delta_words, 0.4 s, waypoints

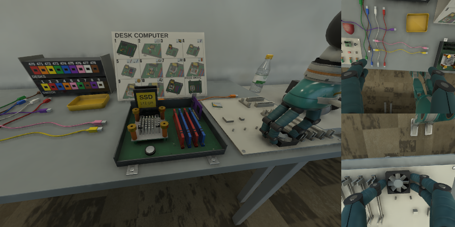R 296 211 222, 0 100 1, -99 0 -13, 50, tips 0 -34 145, 12 33 146, -12 33 146. L -425 -79 259, -1 100 0, 99 1 14, 126, tips 0 75 145, 12 -74 147, -12 -74 147. Base. Head -8 33. Camera 234, 0 54 84, 100 0 0

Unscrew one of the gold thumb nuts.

R up 14 open 8t500495500i500503500m500503500 L right 0 B500500500
